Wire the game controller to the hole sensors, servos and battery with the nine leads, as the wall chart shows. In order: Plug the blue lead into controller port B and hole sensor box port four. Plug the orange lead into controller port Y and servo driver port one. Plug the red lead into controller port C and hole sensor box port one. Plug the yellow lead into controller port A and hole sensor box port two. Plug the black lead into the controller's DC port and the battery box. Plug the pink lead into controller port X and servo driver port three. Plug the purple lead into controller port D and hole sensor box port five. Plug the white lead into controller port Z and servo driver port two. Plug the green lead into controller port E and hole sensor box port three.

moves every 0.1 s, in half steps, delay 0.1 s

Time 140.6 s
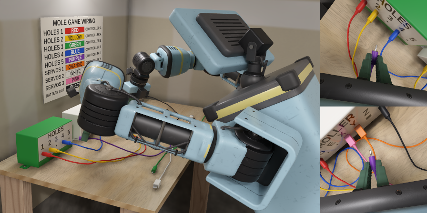C517 R473609577476596515568506573012e561554595 L443609503471596497491501600011e470558429

R443504441499468501500 L487504543500536500500
R446508444499468501500 L489508541500536500500
R450512456499470501500 L486512536500536500500
R458518472499472504500 L482518527501532499500
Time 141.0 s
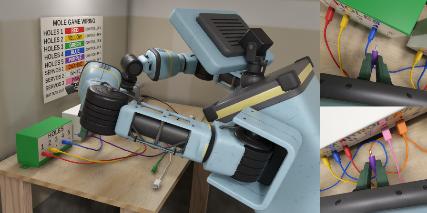C517 R461611564473596507548507588012e550557586 L440610512472596504519501598011e470560435

R473518488500478503500 L486518517501524499500
R484514499499486501500 L489514509500516500500
R493508502 L494506503
hold
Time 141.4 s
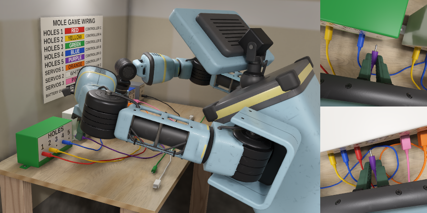C517 R455614561471596502535508593012e546562582 L437614516474596509534501594011e469563437

hold
R499504501 L494506500
R496510504 L490512502500502500500
R493514507 L487516505
R489512509 L485514505
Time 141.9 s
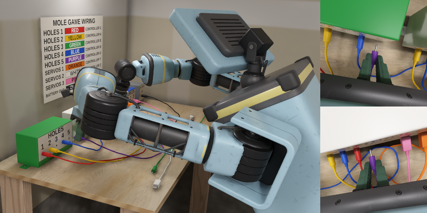C517 R455615562471596502535508593012e545563581 L436615516474596509535501594011e469564437

R486506509 L483506506
R483502506 L483502506
R480500506 L482500508
R475502509 L475500509
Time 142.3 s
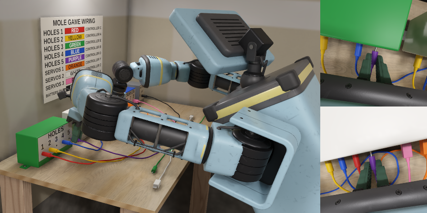C517 R452617563471596502535508593012e543565579 L432617517474596509535500594011e469565439

R475502509 L473500511
R478502509 L475502509503500503500
R478502509 L479502508
R483502506502500504500
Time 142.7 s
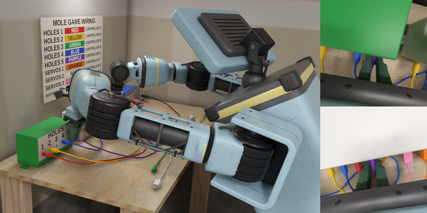C517 R450617564473596502535508593012e541566574 L430617518475596509535501594011e470566442

R483502506
hold
hold
R493502502 L493502502
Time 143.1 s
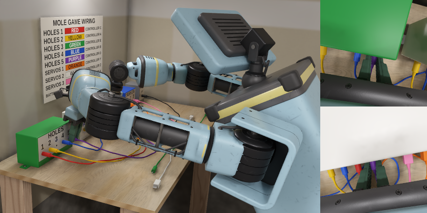C517 R450617564473596502535508593012e540567574 L430617518475596509535501594011e470566442

R504502498 L503502497
L506502497
R504500498
hold
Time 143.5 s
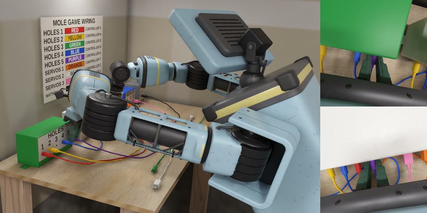C517 R450617564471596503535508593012e542566577 L430617518473596510535500594011e469565440

hold
R504500498499500499510 L504500498499500499511
hold
hold
hold
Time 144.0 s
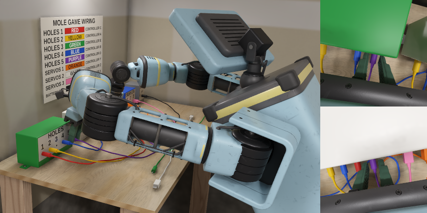C517 R450617564471596502535508593022e542566578 L430617518473596510535500594022e469566440

hold
hold
hold
R503490500e503486500 L503490497e500500500
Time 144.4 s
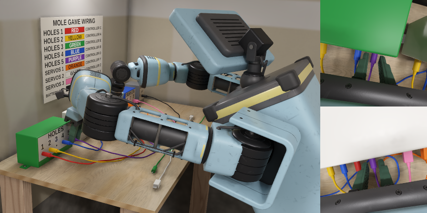C517 R450617564471596502535508593022e542566578 L431617518474596510535500594022e469566440

R507480498 L506480497500498500500e503482497
R516468501501502501500 L512468493500496500500
R526462508503506500512 L521460489500492500512
R540470519501514499500 L532470481500484500500
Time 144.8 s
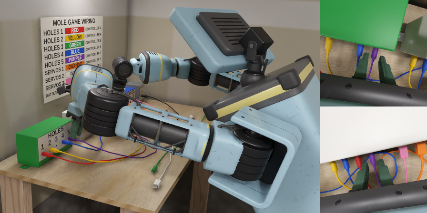C517 R453612564471596503536508593022e544562579 L433612517473596509533500594025e470562439

R552484527501522499500 L540484472499476501500
R560496532503528500500 L546496466499470501500
R565500536503530500500 L550502464500466503500
R568504539503532500500e551482545 L550504464499464501500
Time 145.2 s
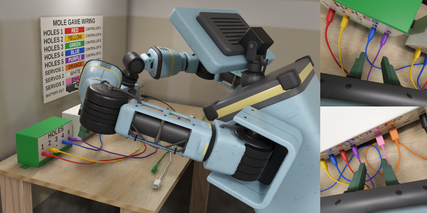C517 R464608571472596510552506585034e552557588 L442609510471596503514501599034e470559434

R568504539504532498500e548480537 L550504464499464501500
R566504537503532497500e546484532 L551504463499466501500e502486486
R566502537501532499500e546488532 L551504463499466501500
R568504539503532500500e548490531 L553504464499464501500
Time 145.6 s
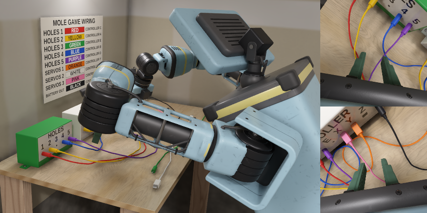C517 R479609579476595519571504570034e563553597 L453609503469595495488502599034e470557430

R568504539504530498500e548492528 L553504464499464501500
R566504537504530498500e548492525 L551504463499466501500
R568502536503532500500 L551504463499466501500
R569504537501532499500 L551504463499464501500
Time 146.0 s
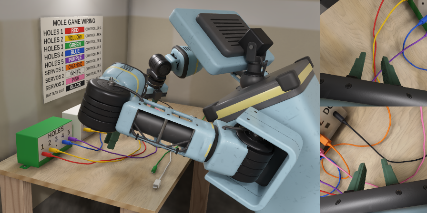C517 R494610588482595526586502551034e574551604 L465610495470594486462502592034e471555428

R569504537503532497500 L553504464499464501500
R566504537504532498500 L553504464499464501500
R566502537504532498500e547496517 L553504464499464501500e504488498
R569504537504532498500e549496515 L553504464499464501500e504486498
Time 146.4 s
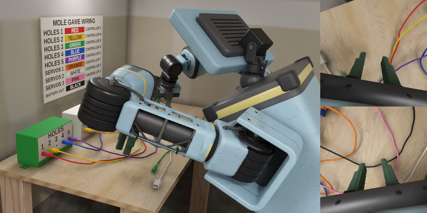C517 R509611596489594532596501529034e585552609 L477611487474594477438502579034e471554427

R568504536503532500500e551502515 L553504464499466501500e503490500
R568504536503532500500 L553504464499466501500
R569504535503530497500e550518517 L553504464499464501500
R568506536503530497500e547528517 L554506466499464501500
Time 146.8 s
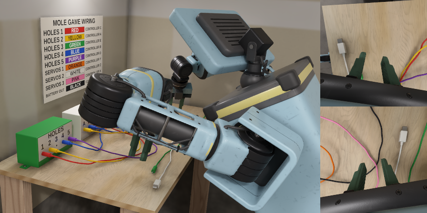C517 R525612604498593536600501505034e596552612 L489612479479593470420501560034e472551426

R563510535504532498500e546530515 L554510466499464501500
R559514531503532500500e543520510 L551514466499466501500
R552514527503528500500 L546516469499470501500
R537512519503520500500 L535514478500476500500
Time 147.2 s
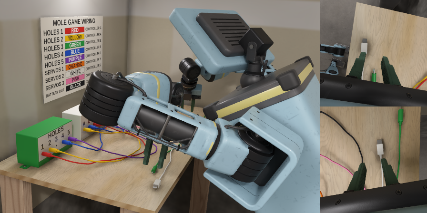C517 R538614612507593537598500481034e607558616 L500614472486592464407500537034e472550426

R524510512501514499500 L524508486500484500500
L511504494
L503502497
R500500500
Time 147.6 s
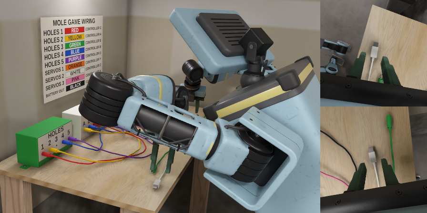C517 R543616614510592537596500473034e611560616 L505616470489592463404500527034e472551426

hold
R500502500500500500492 L500500500500500500492
R500508503 L499508499500498500500
R500516506 L497516497
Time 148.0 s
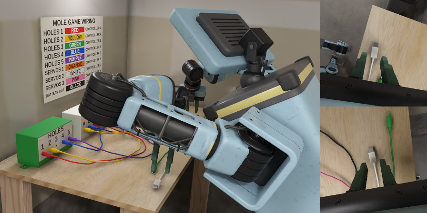C517 R543616614510592537596500473026e611560616 L505616469489592463404500527026e472551426

R500526511 L496524496499498499500
R502530513500498500500 L494528495
R503530511 L496528493
R503526511 L497524492e498506496
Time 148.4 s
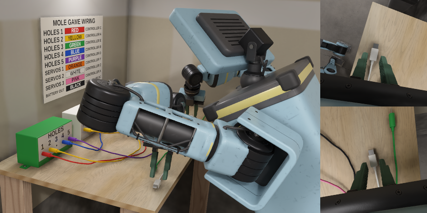C517 R543622616510592537596500474026e612562617 L503622468490592462403500526026e471554425

R503518508 L498516493e498502493
R502512504 L498510496
hold
L500502500
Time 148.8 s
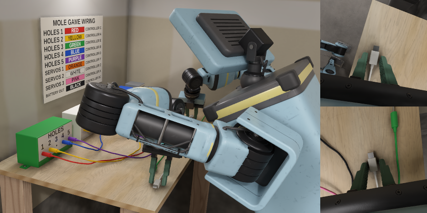C517 R543625618510592537596500474026e612564617 L503625467490592462403500526026e470556424

R500502500500500500475 L500502500500500500474
hold
hold
hold
